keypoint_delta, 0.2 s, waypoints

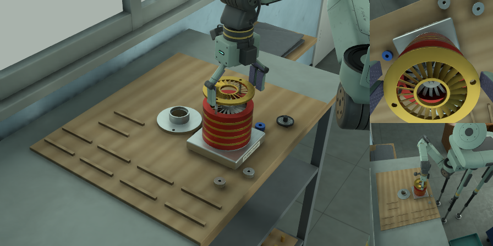R 110 608 948, 0 100 0, -83 0 -56, 117. Base. Camera 780, 0 59 81, 100 1 0

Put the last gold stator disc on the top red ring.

R500505500490500493510500507
